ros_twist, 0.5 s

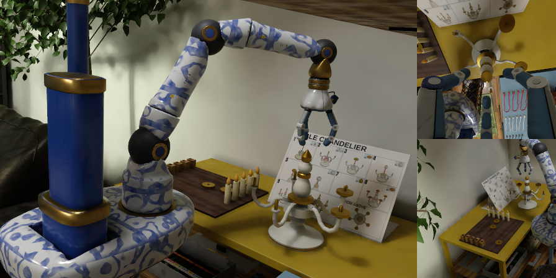R 439 -285 317, -1 -1 -100, -63 -78 1, 67, tips 0 -42 146, 36 21 147, -36 21 146. Base. Camera -631 -772 582, 75 62 -25, 65 -76 7

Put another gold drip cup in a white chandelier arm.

twist: {linear: {x: 0.071, y: 0.217, z: -0.058}, angular: {x: 0.00, y: 0.00, z: 0.65}}
gripper: {position: 0.068}
thumb: {thumb_x: 0.000, thumb_y: 0.000, thumb_z: 0.000}
index: {index_x: 0.000, index_y: 0.000, index_z: 0.000}
middle: {middle_x: 0.000, middle_y: 0.000, middle_z: 0.000}
cmd_vel: {linear: {x: 0.000, y: 0.000}, angular: {z: 0.000}}
